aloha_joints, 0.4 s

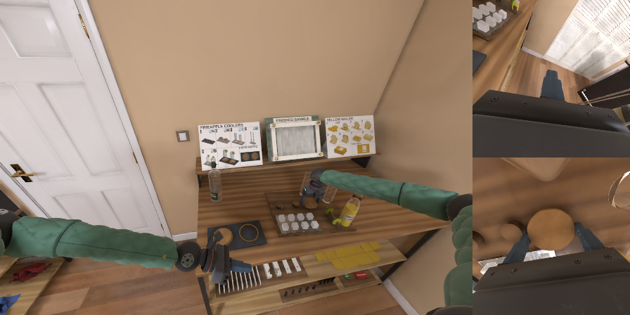R joints 58 69 -80 85 79 -68 26, 734 -636 50, 1 0 -100, -15 -99 0, 88. L joints 76 36 -117 130 -76 3 -29, 406 -124 192, -23 -91 -35, -94 12 31, 0. Torso joints 859. Base. Camera 152 -26 802, 83 -19 -52, -22 -97 0
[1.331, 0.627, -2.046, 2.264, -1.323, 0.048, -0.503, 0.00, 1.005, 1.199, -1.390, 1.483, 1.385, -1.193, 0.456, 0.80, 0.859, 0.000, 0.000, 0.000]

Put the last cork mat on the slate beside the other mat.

[1.330, 0.628, -2.044, 2.263, -1.321, 0.049, -0.503, 0.00, 1.040, 1.201, -1.411, 1.671, 1.335, -1.247, 0.647, 0.71, 0.859, 0.000, 0.000, 0.000]
